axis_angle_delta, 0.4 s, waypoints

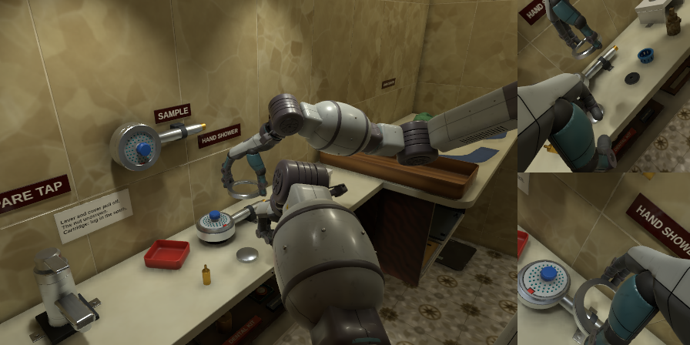R 805 49 920, 2 0 -100, 100 8 2, 99, tips 21 -2 153, 34 117 155, 9 118 154. L 596 196 864, -1 1 -100, -91 42 1, 16, tips 24 -33 134, 25 -84 135, 9 -55 93. Camera 226 749 1348, 55 -73 -39, -80 -60 -2

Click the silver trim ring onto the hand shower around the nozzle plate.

right position: 0.9 9.5 -0.4; rotation: 0.05 -0.97 0.23 0.3; gripper: 8.4; thumb: 0.2 5.1 -0.4; index: -0.2 -2.4 0.1; middle: 0.0 -2.5 -0.2
left position: 0.0 0.0 0.0; rotation: -0.99 -0.03 -0.10 0.1; gripper: 1.6; index: 0.0 0.0 0.0; middle: 0.0 0.0 0.0
